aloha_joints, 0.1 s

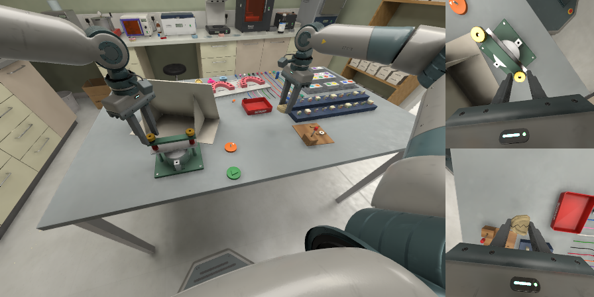R joints 120 60 -119 91 -76 87 121, 603 -479 127, 0 0 -100, 100 -8 0, 47. L joints 123 24 -117 105 117 -72 120, 564 94 149, 0 1 -100, -78 63 0, 40. Torso joints 637. Camera 131 -27 501, 64 -21 -74, -31 -95 0
[2.147, 0.422, -2.045, 1.832, 2.036, -1.261, 2.098, 0.31, 2.095, 1.055, -2.083, 1.582, -1.321, 1.522, 2.107, 0.37, 0.637]

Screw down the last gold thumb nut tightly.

[2.148, 0.425, -2.046, 1.831, 2.036, -1.258, 2.118, 0.31, 2.096, 1.053, -2.083, 1.581, -1.320, 1.524, 2.107, 0.29, 0.637]
